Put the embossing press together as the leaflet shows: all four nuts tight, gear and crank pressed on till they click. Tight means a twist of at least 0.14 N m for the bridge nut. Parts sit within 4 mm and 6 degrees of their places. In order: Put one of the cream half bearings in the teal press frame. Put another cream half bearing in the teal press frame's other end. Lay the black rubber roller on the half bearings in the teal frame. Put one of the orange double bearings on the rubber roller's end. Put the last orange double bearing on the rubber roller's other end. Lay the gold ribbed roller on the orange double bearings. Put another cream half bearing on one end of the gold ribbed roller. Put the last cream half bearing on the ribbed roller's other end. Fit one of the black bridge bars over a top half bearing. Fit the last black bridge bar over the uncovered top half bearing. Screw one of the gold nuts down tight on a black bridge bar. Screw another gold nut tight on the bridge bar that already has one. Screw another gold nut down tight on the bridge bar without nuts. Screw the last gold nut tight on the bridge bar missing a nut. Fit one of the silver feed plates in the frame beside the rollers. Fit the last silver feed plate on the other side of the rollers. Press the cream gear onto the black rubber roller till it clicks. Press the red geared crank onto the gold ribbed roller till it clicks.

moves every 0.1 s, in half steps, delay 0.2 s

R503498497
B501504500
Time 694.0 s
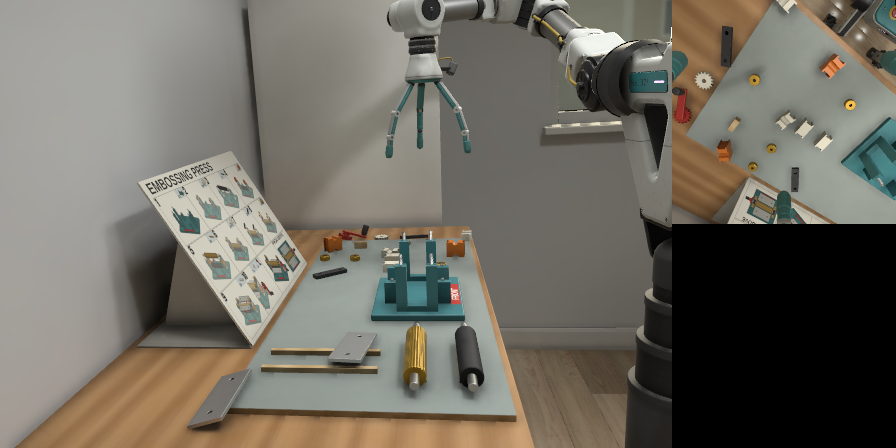C513 R549536566500600500496500400175t500404700i583548700m417548700e626457611

B503514502
B506528503
R498494487 B508542504
B510552505
B512558506
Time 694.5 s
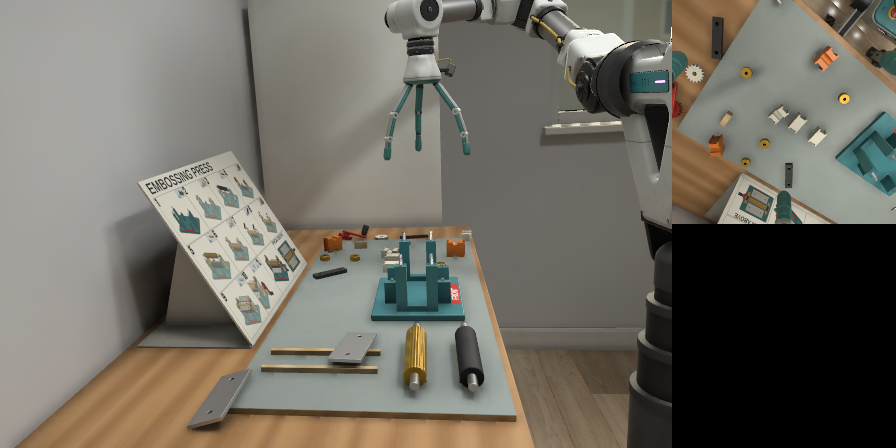C513 R547536559500600499496499400175t500404700i583548700m417548700e623457605

B512560507
B512558507
B511552506
B509544505
B507533504
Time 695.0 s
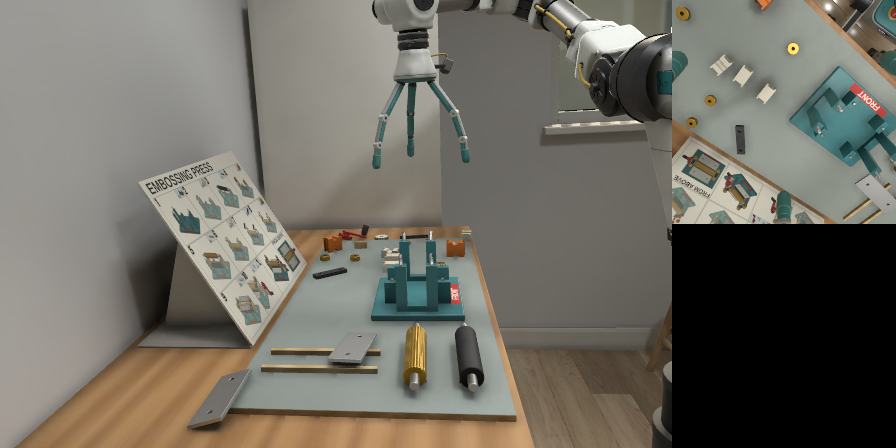C513 R538535523500600500499500400175t500404700i583548700m417548700e613456574

B504520502
hold
hold
hold
hold
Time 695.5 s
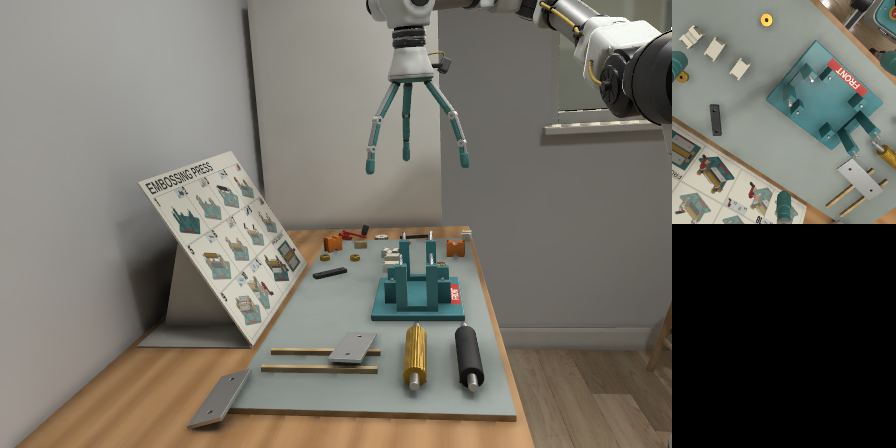C513 R534535511500600500500500400175t500404700i583548700m417548700e609459560

hold
hold
hold
hold
hold
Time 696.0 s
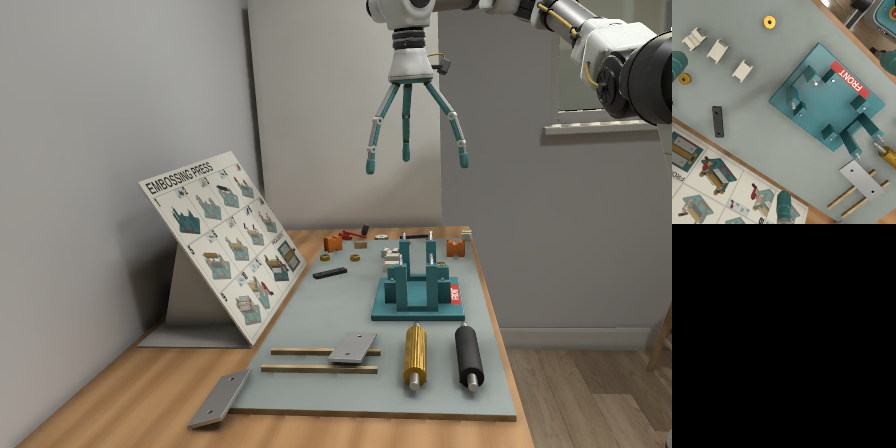C513 R534536512500600500500500400175t500404700i583548700m417548700e609458560

hold
hold
R502498501
R503496505500496500500
R503496511501492503500e510512508
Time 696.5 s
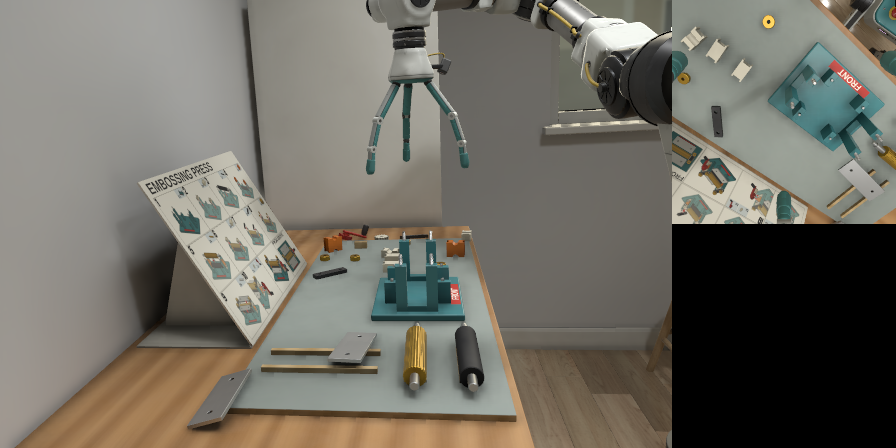C513 R534536512500600500500500400175t500404700i583548700m417548700e609457560

R502496520501488503500e516510507
R504494527501486503500e522512509
R505494535501480503500e527518513
R507494542501476504500e533524515
R507496549501472504500e537526516
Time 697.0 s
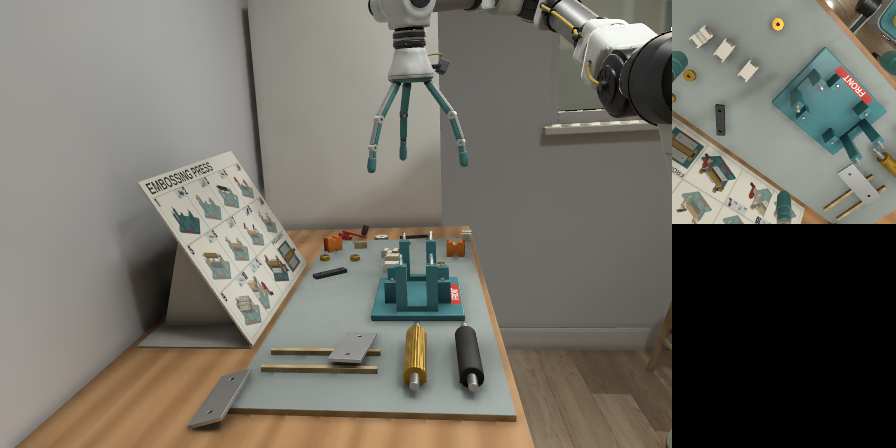C513 R534535515499600500506500400175t500404700i583548700m417548700e611458560

R509498556501468504500e541530517
R511500558501464504500e541534517
R511504563503458505500e542538518
R513506563503454505500e542544520
R513510563503450505500e540548519
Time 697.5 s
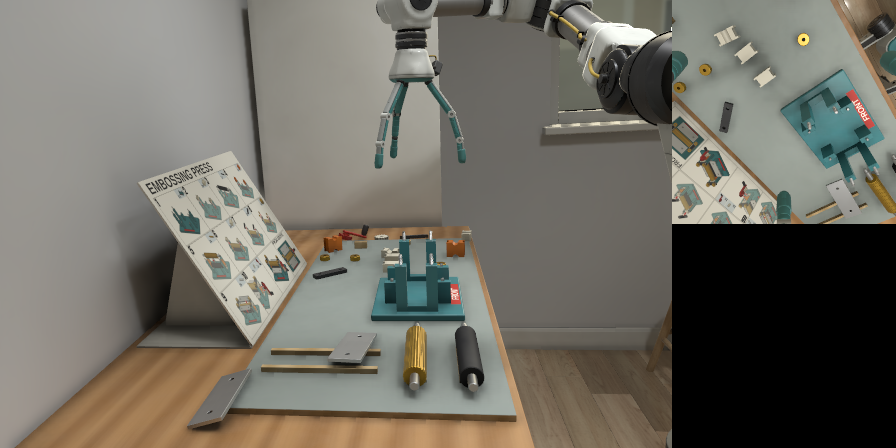C513 R535535526496600499527500404175t500404700i583548700m417548700e618463563

R514514561501446504500e538552519
R514520559501442503500e534556519
R513524557501438503500e530558518
R512528552501434503500e525562519
R510532547501432504500e520566517
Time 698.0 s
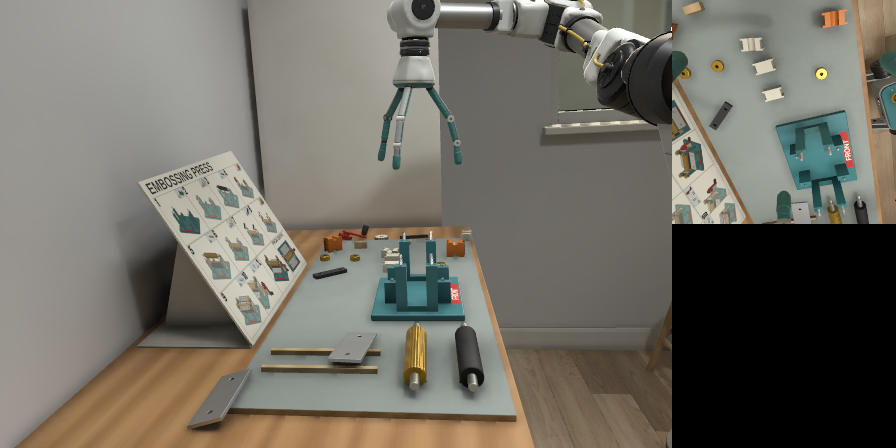C513 R538538539494600497559502420175t500404700i583548700m417548700e627472567

R508534540501428504500e514566515
R503538535503426503500e506566515
R499538529503422503500e500562513
R494538523503420503500e490562511
R490538518503418503500e486558510
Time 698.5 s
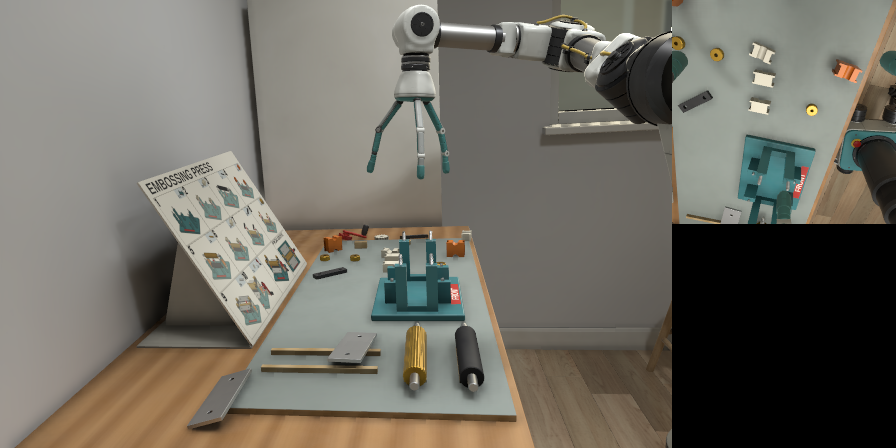C513 R539545548493600494590504457175t500404700i583548700m417548700e631484570

R487536515503418503500e480552508
R484534510505418504500e475546506
R483530507505420504500e471542505
R482528505506420502500e473532504
R478524503506422502500e467526504
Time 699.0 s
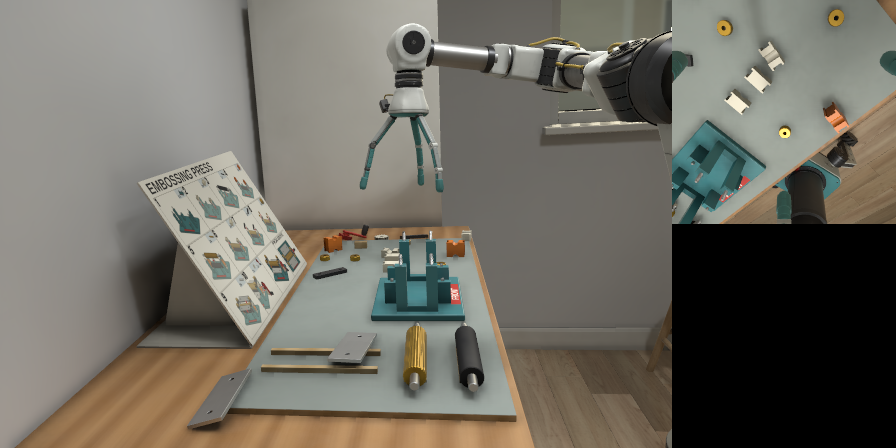C513 R536553552494600492599506511175t500404700i583548700m417548700e628496572

R479520501506426502500e467522504
R479514501508430501500e467520504
R479510500508434501500e468514500
R479508501508438501500e468510500
R481504500506442500500e473506500
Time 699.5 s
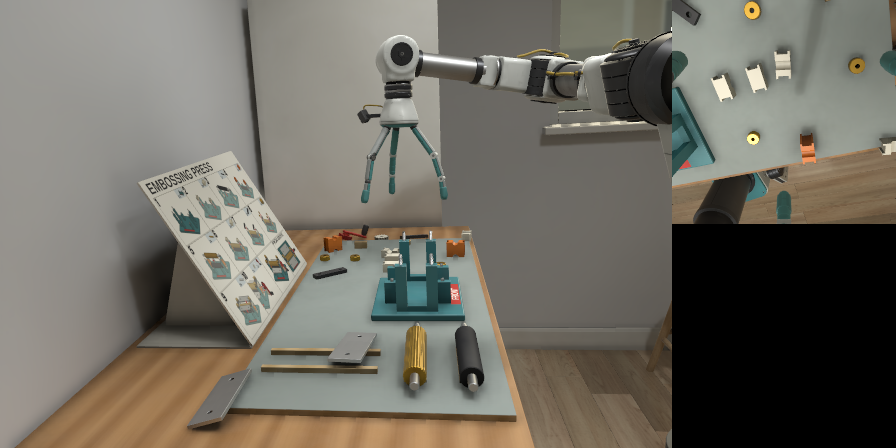C513 R532558553497600494580506559175t500404700i583548700m417548700e621501573

R485504501506448500500e475504498
R487500502506454500500
R487498500506462500500
R489498501506468500500
R493498502504474499500
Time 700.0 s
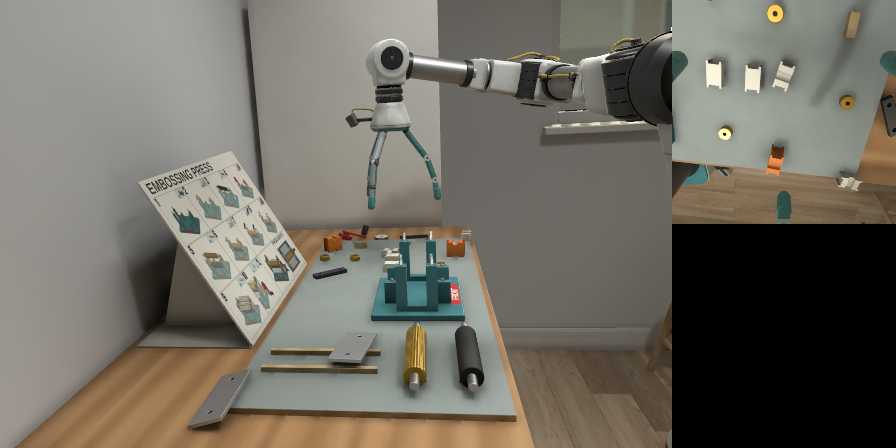C513 R528560554499600497553503585175t500404700i583548700m417548700e616503573

R496496501503480499500
R498496499503488499500
hold
hold
hold
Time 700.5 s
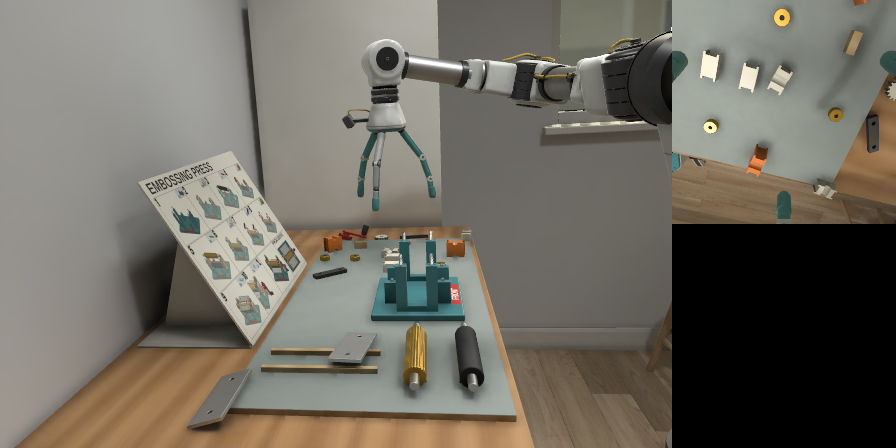C513 R527560555500600500539500592175t500404700i583548700m417548700e613503572

hold
hold
R501496496
R504494495
hold
R504494495
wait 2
R501500496t500501500i499500500m501500500
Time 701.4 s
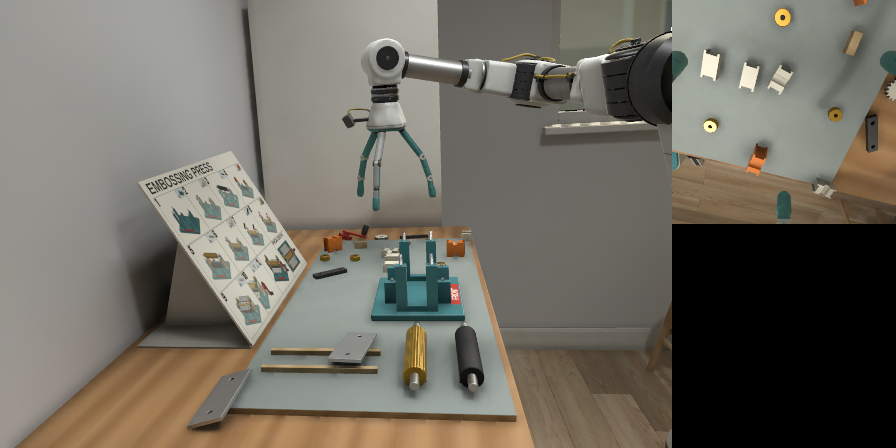C513 R527559554500600500539500592175t500404700i583548700m417548700e613503572

R501504496t500507500i494497500m506497500
R501512498t500512500i490494500m510494500
R503518499t500511500i490494500m510494500
R503524499t500511500i491494500m509494500
R503530497t500511500i491494500m509494500
R501532496t500511500i491495500m509495500
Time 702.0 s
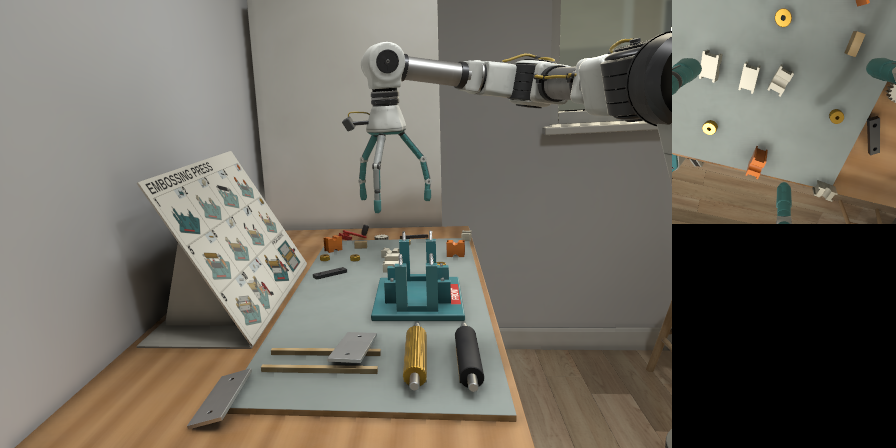C513 R527561554500600500539500592154t500417700i572542700m428542700e613503572

R503534497t500511500i490495500m510495500
R503534497t500511500i490495500m510495500
R503534497t500511500i490495500m510495500
R501534498t500511500i490494500m510494500
R501534498t500511500i490494500m510494500
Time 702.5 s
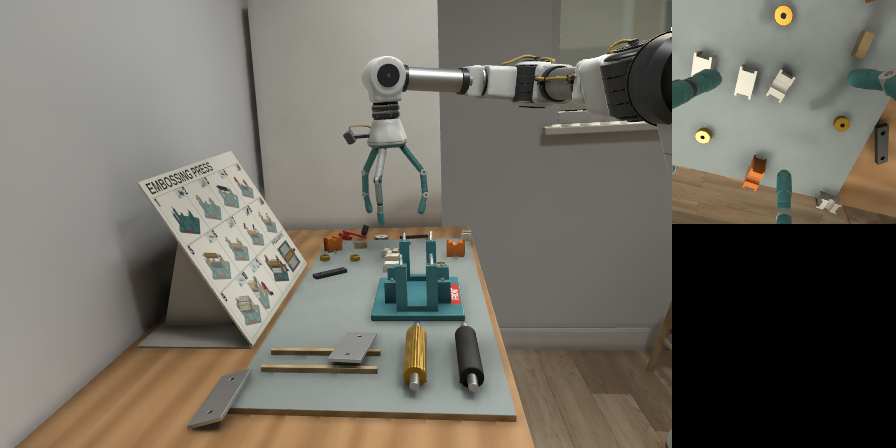C513 R527568554500600500539500592118t500435700i557533700m443533700e614504573

R501534498t500511500i490494500m510494500
R503532497t500511500i490494500m510494500
R503534497t500512500i490494500m510494500
R503534497t500512500i490494500m510494500
R501530498t500512500i490494500m510494500
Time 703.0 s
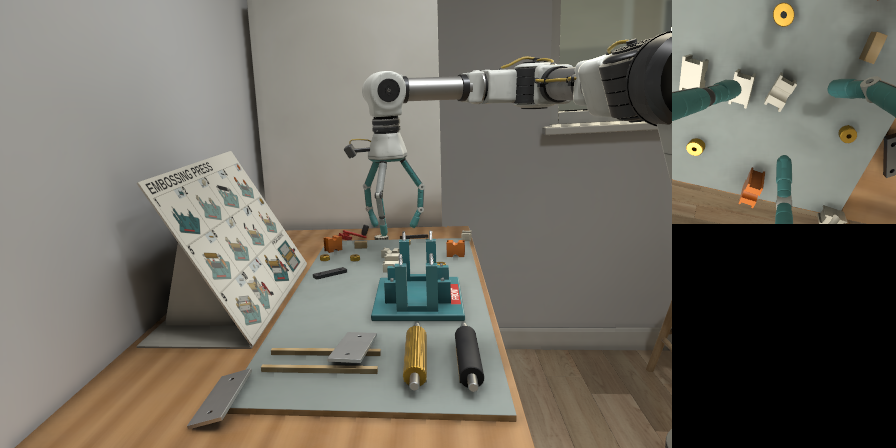C513 R527576554500600500539500592082t500453700i541524700m459524700e614504573

R501526498t500512500i489494500m511494500
R501520498t500506500i489494500m511494500
R501514498t500506500i495497500m505497500
Rt500502499i499499499m501499499
Rt500512497i489493496m511493496
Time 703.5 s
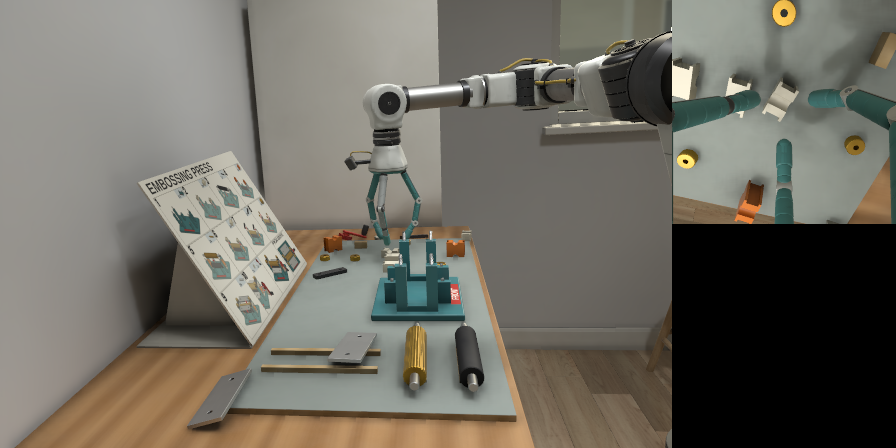C513 R527582554500600500539500592046t500470700i525515700m475515700e614505573

Rt500502500i498499500m502499500
Rt500508499i490494498m510494498
Rt500495502i505503502m495503502
Rt500497501
R503498497
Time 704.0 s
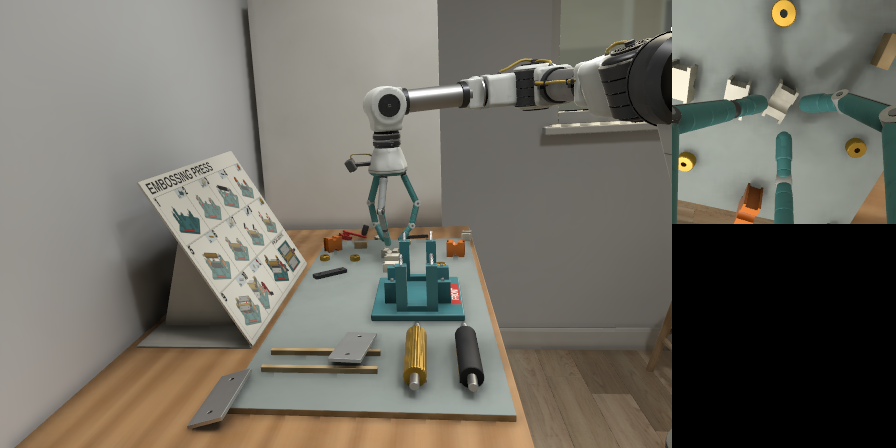C513 R527583554500600500539500592028t500479698i517510698m483510698e614505573

R503502499
R503506499
R501516498
R501522498
R501528498
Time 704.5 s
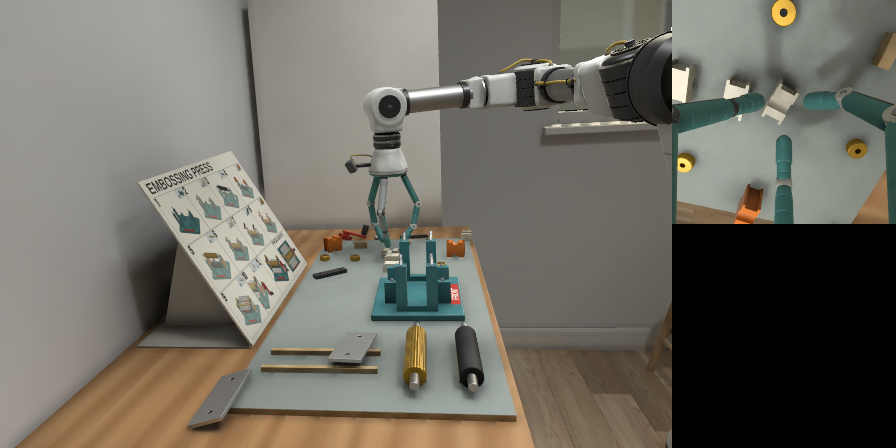C513 R527584554500600500539500592040t500474700i523513699m477513699e614505573

R503528499
R503522499
R503514497
R501506496
R501502496
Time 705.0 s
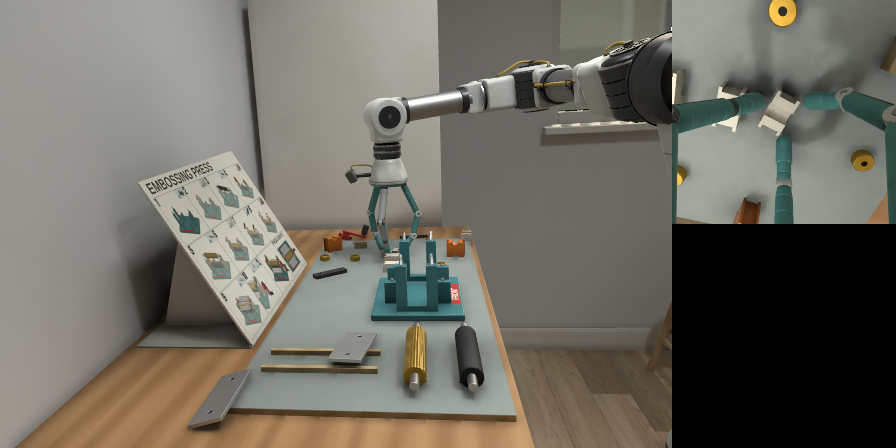C513 R527589554500600500539500592040t500474700i523513699m477513699e614506573

hold
Rt500503500i498499500m502499500
Rt500506500i496498500m504498500
hold
Rt500506500i496498500m504498500
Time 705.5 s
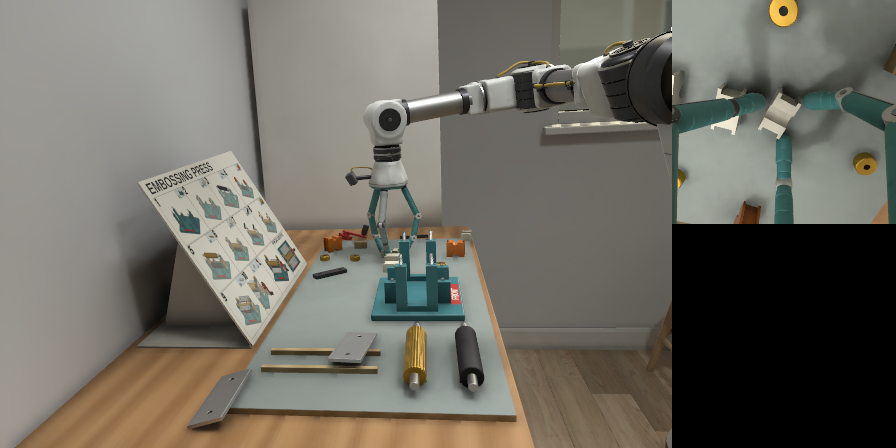C513 R527590554500600500539500592038t500476700i522513699m478513699e613506573

Rt500501500i496497500m504497500
Ri500499500m500499500
Rt500505498i496497498m505496498
Rt500507498
Rt500507498
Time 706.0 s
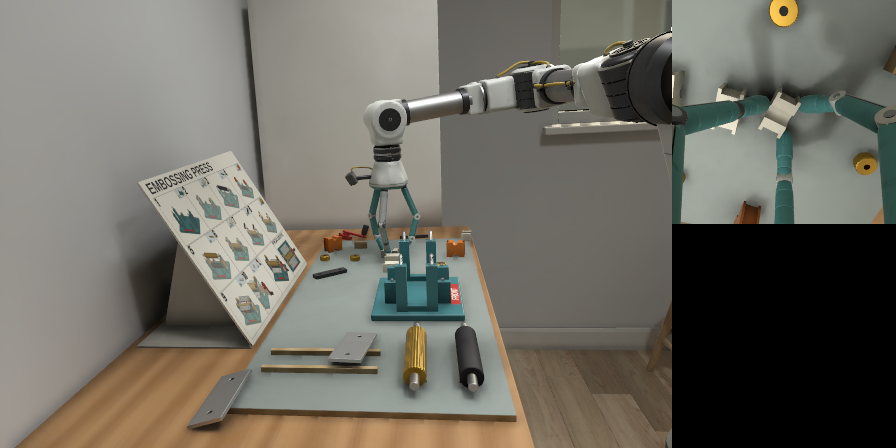C513 R527590554500600500539500592030t500479700i518511700m481511700e613506573

Ri498496500m502497500
hold
Rt500505499
hold
Ri498495499m501496499
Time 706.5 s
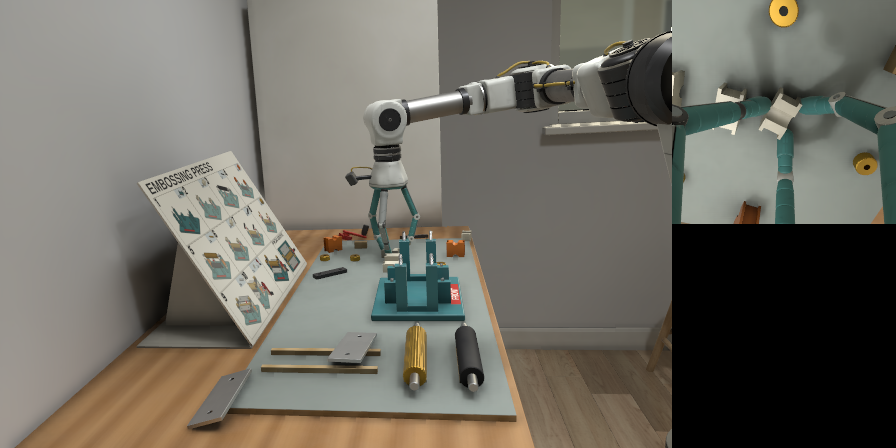C513 R527590554500600500539500592026t500481699i517511699m484511699e613506573

hold
hold
R503490499
R503480497500498500500
R502462486i498495499m499497500
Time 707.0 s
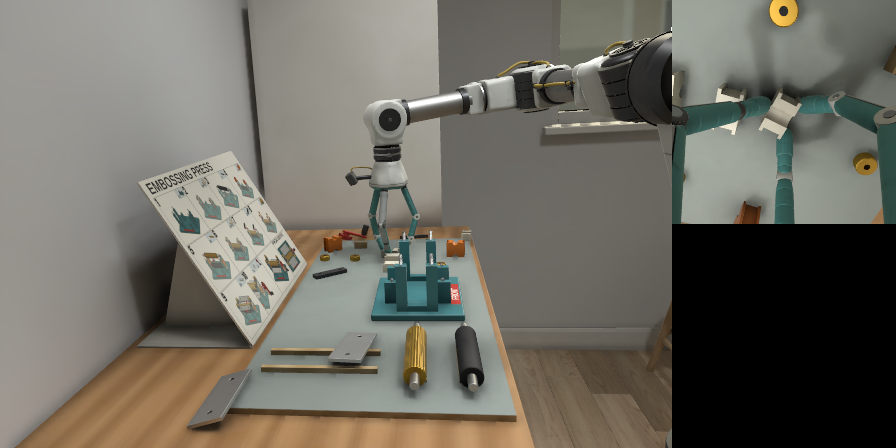C513 R527590554500600500539500592026t500481700i517510699m484510699e613506573

R505444470498496499500
R508430442497494497500
R513418416498490493500
R515416389497486491500
R517416371497484489500
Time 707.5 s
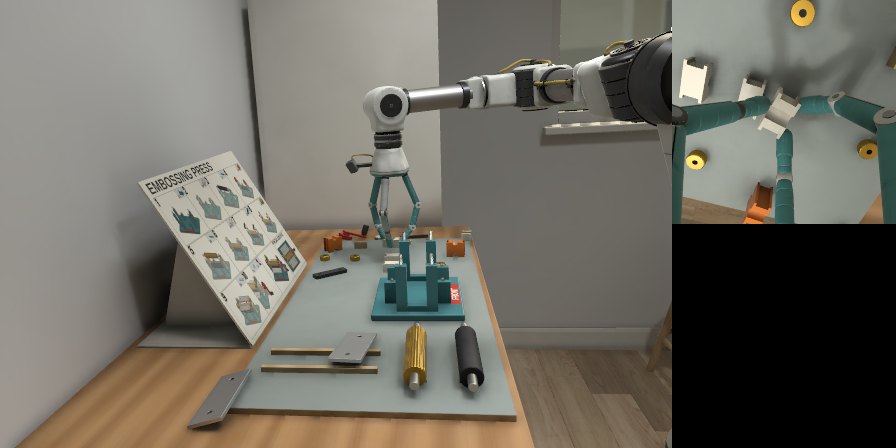C513 R527581549501600499536501593027t500480700i517510699m483510699e614505573

R519420363497482489500
R521422359497482489500e424506488
R520432361497482489500
R520444368497484489500
R518466388497486491500
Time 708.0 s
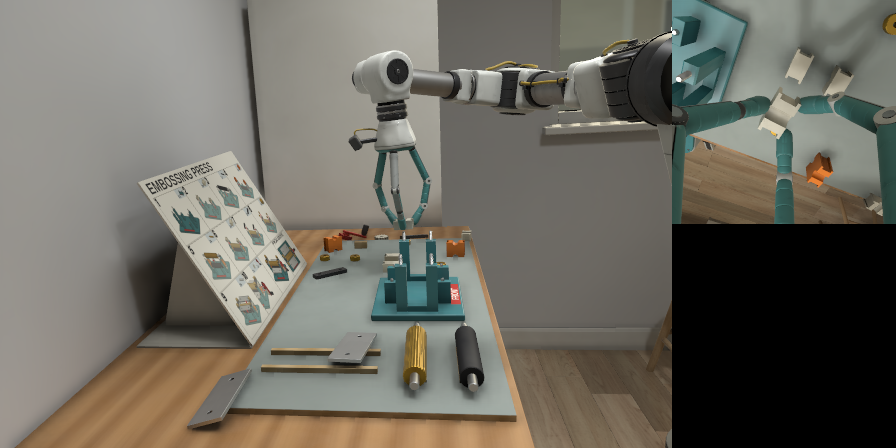C513 R531566523508600498526500597027t500480700i517510699m483510699e602507571

R514486412498490493500
R510500444
R505506470499496497500
R504506487499498497500
hold
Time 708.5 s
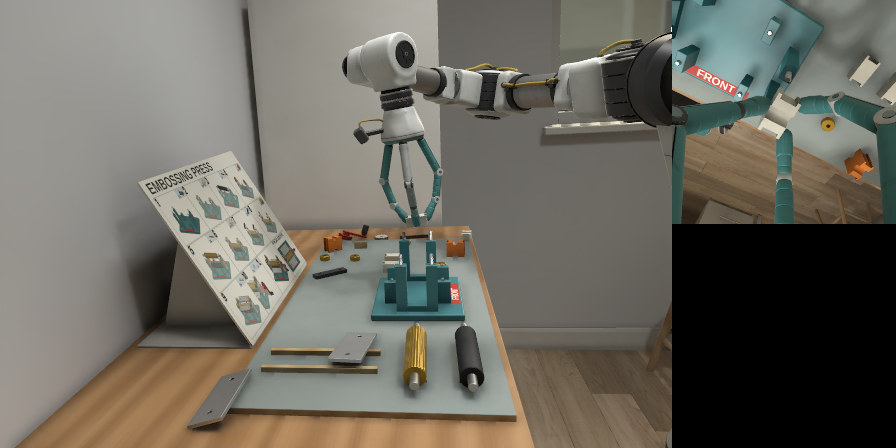C513 R534561505513599498518500598027t500480700i517510699m483510699e587508567

hold
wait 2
R501500498
R499504497
R499512497
R499518497500498500500
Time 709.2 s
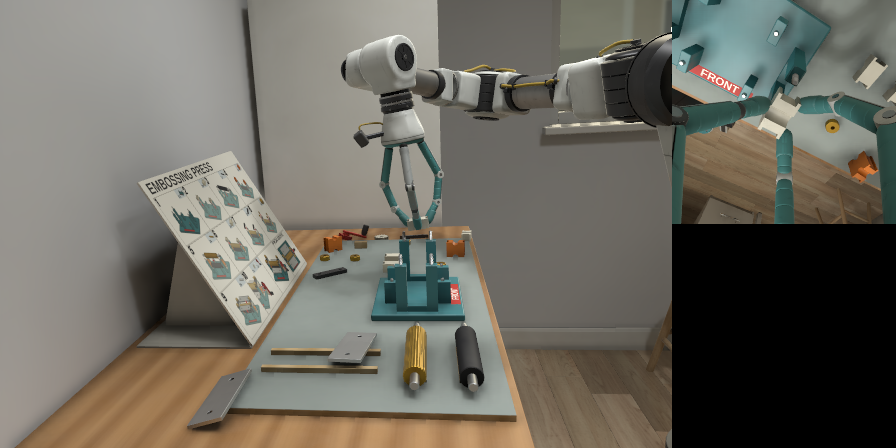C513 R534562504514599497517500598027t500480700i517510699m483510699e586508566

R501522498
R501522498
R501518498500500500500
R501512498
R501506498
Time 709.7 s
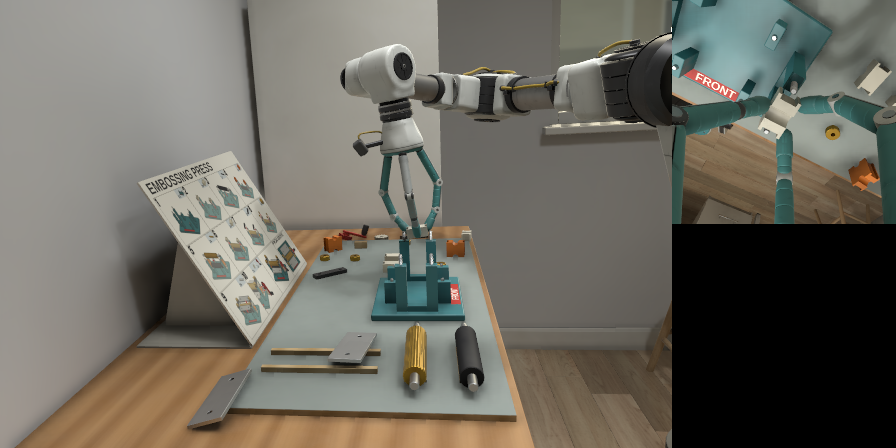C513 R534566504514599497517500599027t500480700i517510699m483510699e586509566

R499502497
R499500497501500503500
R501500498502500507500
R505500497502500513500
R507502498503500518500
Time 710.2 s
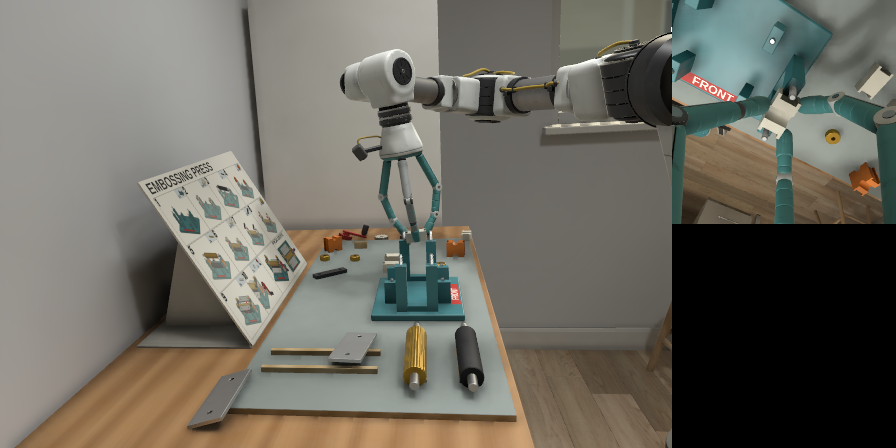C513 R533568504514599498517500599027t500480700i516510699m483510699e586510566

R508504496503500518500i500496499m501496499
R508506496503500516500
R506506496503500511500
R505506497
R503504497501500504500
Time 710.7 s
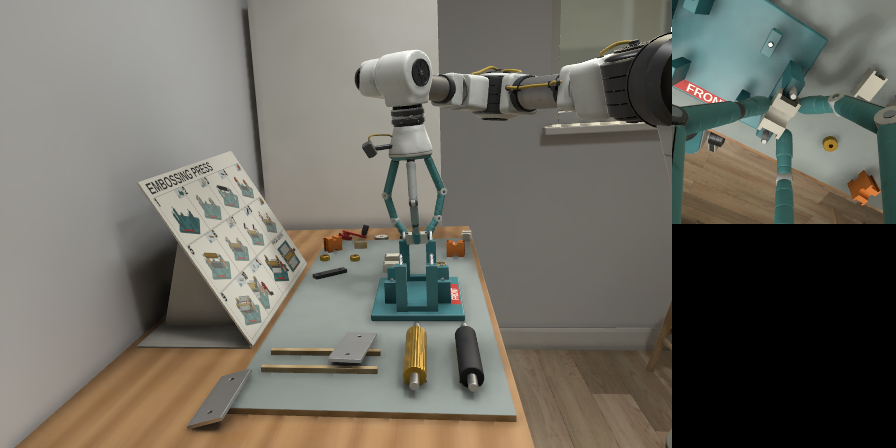C513 R534569504503600499517500599027t500480700i517510699m483510699e591509568

hold
hold
R503498499
hold
hold
R503506497
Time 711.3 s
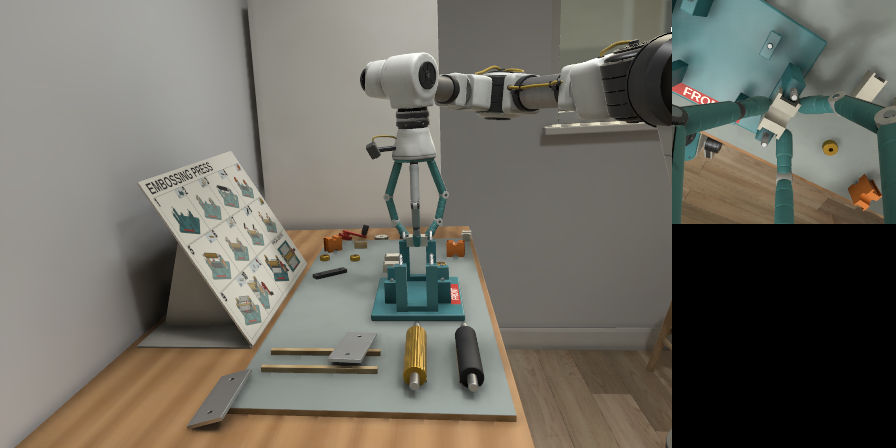C513 R534570504501600500517500599027t500480700i517510699m483510699e593509568

R503514497
R503528497
R501538498
R501546498
R501550498
R503548499
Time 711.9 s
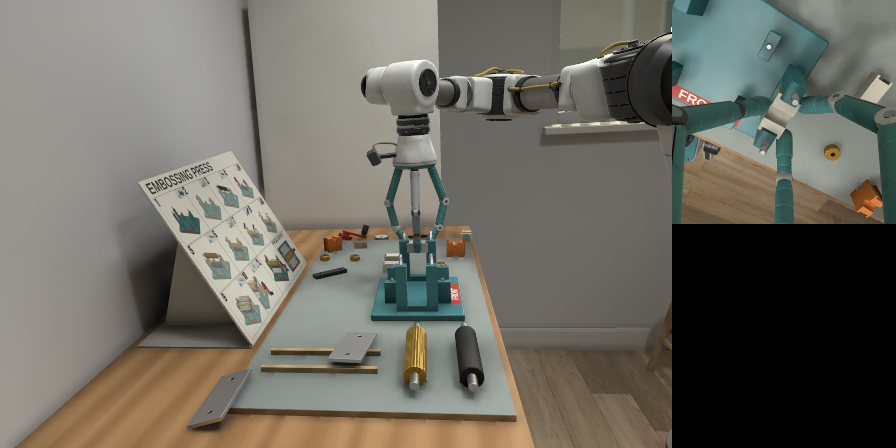C513 R534574504501600500517500599027t500480700i517510699m483510699e593510569

R503542499
R503532499
R501522496t500505499i499497500m500497500
Rt500502500i500499500m500499500
Rt500499500i501500500m499500500
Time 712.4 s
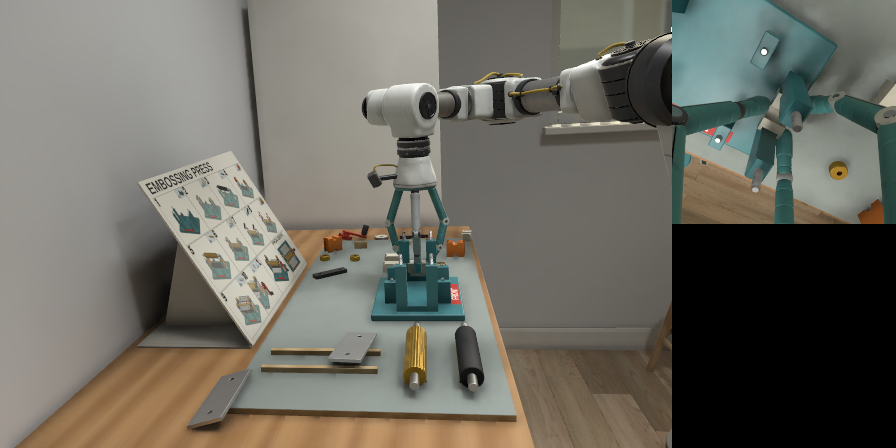C513 R534583504501600500517500599027t500480700i517510699m483510699e594512569

Ri501500500m499501500
Rt500498500i502501500m498501500
R503498499t500498500i503501500m497501500
Rt500494500i506503500m495502500
Ri504502500
Rt500497499i503501500
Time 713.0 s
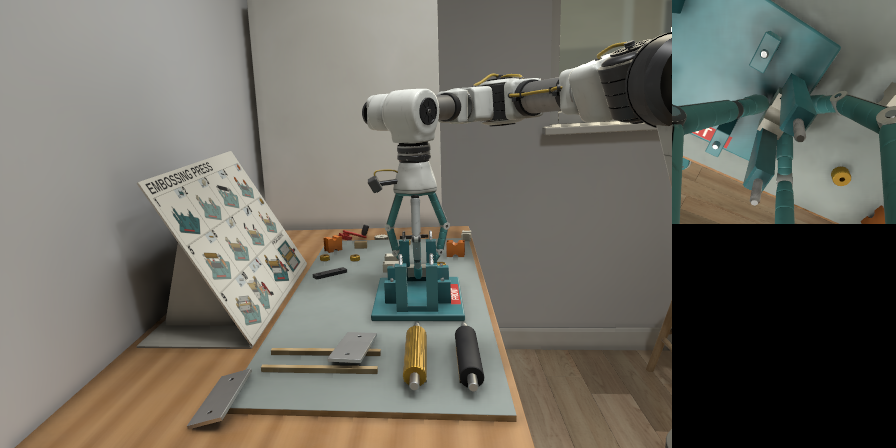C513 R534585504501600500517500599032t500478700i519512699m481512699e594512569

hold
Rm499500500
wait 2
R501490498
R501480498
R501462496
R503444497
